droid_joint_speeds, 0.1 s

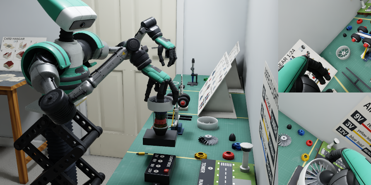R joints 65 52 -32 111 53 -97 38, 540 -258 234, -1 0 -100, 100 -5 -1, 90, tips 16 -7 124, 24 98 125, 6 98 126, -10 43 56, -22 42 51. L joints 71 62 -36 121 72 -91 33, 479 217 267, 1 -1 -100, -97 26 -1, 17, tips 16 -31 124, 24 -63 125, 6 -63 125, -9 -40 66, -21 -39 59. Torso joints 235. Base. Camera 760 -1403 617, -24 93 -29, 97 25 -2

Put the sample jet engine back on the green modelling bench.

[0.13, -0.38, -0.27, -0.07, -0.28, -0.08, 0.21, 0.22, -0.018, -0.005, 0.001, 0.000, 0.000, 0.000, 0.000, 0.000, 0.000, 0.000, 0.000, 0.000, 0.000, 0.000, 0.000, 0.00, 0.00, 0.00, 0.00, 0.00, 0.00, 0.00, 0.82, 0.000, 0.000, 0.000, 0.000, 0.000, 0.000, 0.000, 0.000, 0.000, 0.000, 0.000, 0.000, 0.000, 0.000, 0.000, 0.000, 0.000, 0.000, 0.00]
